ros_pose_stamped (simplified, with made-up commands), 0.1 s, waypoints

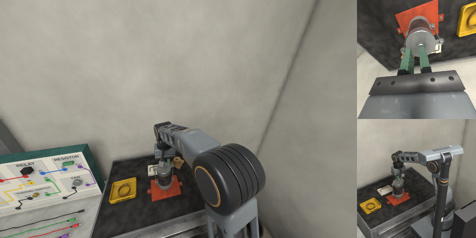R 469 95 204, -1 0 -100, 9 100 0, 16. Base. Camera 28 143 673, 86 -23 -46, -25 -97 0
pose: {position: {x: 0.4691, y: 0.0953, z: 0.2039}, orientation: {x: -0.047, y: -0.999, z: -0.002, w: 0.003}}
gripper: {position: 0.0161}
base: {forward: 0.0000, left: 0.0000, turn_left: 0.000}

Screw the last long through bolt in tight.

pose: {position: {x: 0.4687, y: 0.0743, z: 0.2012}, orientation: {x: 0.374, y: -0.927, z: -0.002, w: 0.004}}
base: {forward: 0.0006, left: 0.0000, turn_left: 0.000}
